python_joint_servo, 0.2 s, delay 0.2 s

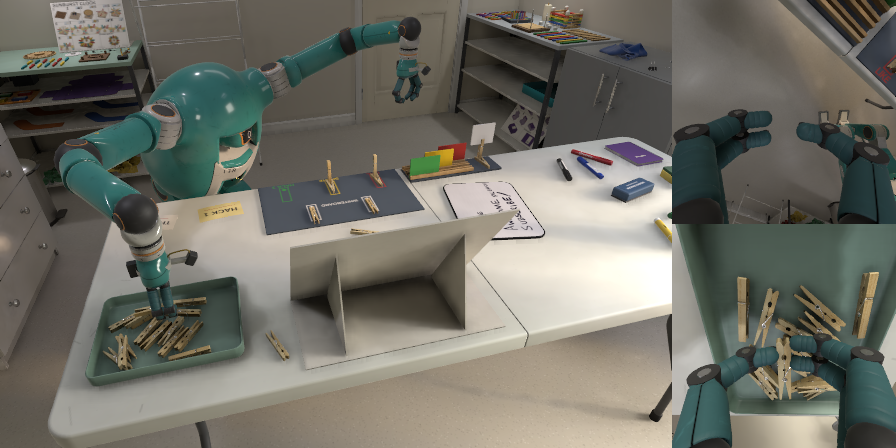R joints 103 96 -72 66 -79 88 -149, 541 -574 791, 1 0 -100, 82 -58 1, 9, tips 0 -14 128, 12 13 130, -12 13 130. L joints 128 100 -77 87 -76 104 -79, 510 460 916, 1 0 -100, -12 -99 0, 24, tips 0 21 129, 12 -20 130, -12 -20 131. Torso joints 280. Base. Camera 1235 -885 1451, -51 65 -57, 80 60 -3
right.servo_j([1.798, 1.673, -1.249, 1.156, -1.378, 1.538, -2.597])
right.gripper.move(0.009)
right.move_thumb(0.000, -0.014, 0.128)
right.move_index(0.012, 0.013, 0.130)
right.move_middle(-0.012, 0.013, 0.130)
left.servo_j([2.235, 1.745, -1.351, 1.522, -1.327, 1.809, -1.380])
left.gripper.move(0.024)
left.move_thumb(0.000, 0.021, 0.129)
left.move_index(0.012, -0.020, 0.130)
left.move_middle(-0.012, -0.020, 0.131)
torso.move(0.280)
base.move(0.000, 0.000, 0.000)

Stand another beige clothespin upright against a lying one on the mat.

right.servo_j([1.897, 1.768, -1.276, 1.608, -1.357, 1.544, -2.158])
right.gripper.move(0.000)
right.move_thumb(0.000, -0.009, 0.126)
right.move_index(0.012, 0.009, 0.128)
right.move_middle(-0.012, 0.009, 0.129)
left.gripper.move(0.023)
